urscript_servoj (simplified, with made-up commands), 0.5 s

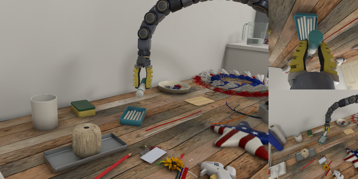R joints -21 21 18 12 -2 22 -90, 522 28 121, 0 24 -97, -98 19 5, 19. Camera 504 891 356, 5 -96 -29, -100 -6 4
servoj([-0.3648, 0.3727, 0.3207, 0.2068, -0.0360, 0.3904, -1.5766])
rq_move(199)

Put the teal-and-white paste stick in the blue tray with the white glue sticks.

servoj([-0.3954, 0.4650, 0.3863, 0.1511, 0.4279, 0.4166, -1.9545])
rq_move(233)
